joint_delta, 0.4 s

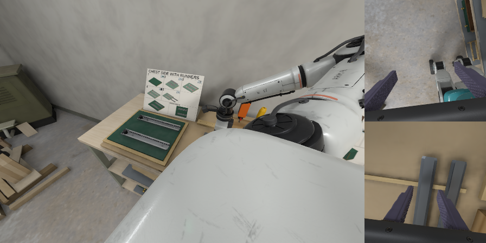R joints 56 121 -90 125 -93 56 -4, 181 -513 859, 0 0 -100, 17 -99 0, 53. L joints 120 58 -84 119 -59 109 -112, 330 239 1146, 0 0 -100, 0 -100 0, 128. Torso joints 382. Base. Head -58 41. Camera 115 -71 1359, 40 -64 -66, -85 -53 0

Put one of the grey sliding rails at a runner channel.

R500541398498466415455500 L500499500500500500500500
